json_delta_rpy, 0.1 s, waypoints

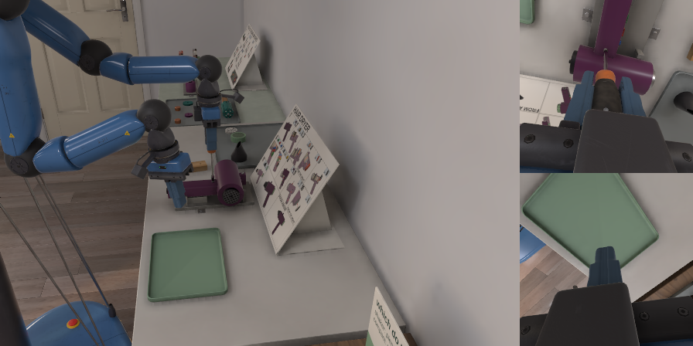R 340 -391 186, 14 -11 -98, 58 -80 17, 0. L 540 -177 204, -1 1 -100, 35 94 0, 30. Base. Camera -22 -1294 802, 48 73 -49, 84 -55 1

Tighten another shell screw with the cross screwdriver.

{"right": {"position": {"x": 0.5, "y": 0.6, "z": 0.1}, "rotation": {"roll": -0.1, "pitch": -0.3, "yaw": 0.3}}, "left": {"position": {"x": -0.3, "y": 0.9, "z": 1.2}, "rotation": {"roll": -0.3, "pitch": 0.4, "yaw": 2.5}, "grip": 0.00}, "base": {"forward": -0.1, "left": -0.1, "turn_left": 0.0}}
